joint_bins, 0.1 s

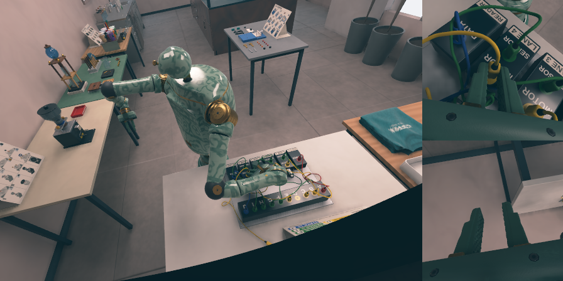R joints 110 16 130 104 -59 -115 38, 347 -405 151, 28 71 -65, -93 37 1, 26. L joints 60 25 132 118 -46 -133 -19, 19 373 81, 2 -75 -67, -100 -5 1, 14. Torso joints 380. Base. Camera 467 736 985, -37 -57 -73, -75 65 -13

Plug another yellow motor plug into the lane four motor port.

128 128 128 128 128 128 128 60 128 128 129 127 128 129 129 0 128 128 128 128
